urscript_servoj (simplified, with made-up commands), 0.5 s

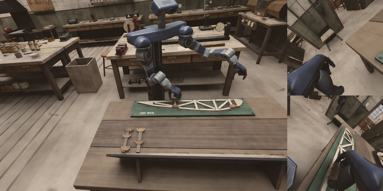R joints 74 -18 -66 127 18 -102 -59, 332 -101 59, 0 0 -100, 58 82 0, 33, tips 15 14 124, 15 80 125, 6 45 63, -10 43 56, -22 42 51. L joints 76 57 -77 99 25 -88 61, 481 444 108, 0 -1 -100, -64 -77 0, 43, tips 15 -7 125, 15 -86 126, 6 -44 74, -10 -40 66, -21 -39 59. Torso joints 631. Base. Camera 1087 -735 807, -74 35 -58, 49 86 -10
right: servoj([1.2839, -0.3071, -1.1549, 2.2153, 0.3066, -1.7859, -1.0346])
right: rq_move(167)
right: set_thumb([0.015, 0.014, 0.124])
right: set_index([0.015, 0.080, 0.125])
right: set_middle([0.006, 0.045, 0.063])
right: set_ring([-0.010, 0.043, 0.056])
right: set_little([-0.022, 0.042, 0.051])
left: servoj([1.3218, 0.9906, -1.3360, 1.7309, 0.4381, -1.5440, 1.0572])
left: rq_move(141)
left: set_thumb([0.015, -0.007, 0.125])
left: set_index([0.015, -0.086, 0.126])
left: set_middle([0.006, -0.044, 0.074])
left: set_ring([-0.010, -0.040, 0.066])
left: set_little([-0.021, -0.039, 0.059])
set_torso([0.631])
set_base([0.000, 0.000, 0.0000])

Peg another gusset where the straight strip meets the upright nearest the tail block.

right: servoj([1.2313, -0.3652, -1.0610, 2.2027, 0.2787, -1.7471, -1.1036])
right: rq_move(172)
right: set_thumb([0.015, 0.013, 0.124])
right: set_index([0.015, 0.081, 0.125])
right: set_little([-0.021, 0.041, 0.052])
left: rq_move(142)
left: set_thumb([0.014, -0.007, 0.125])
set_base([0.000, 0.000, 0.0003])
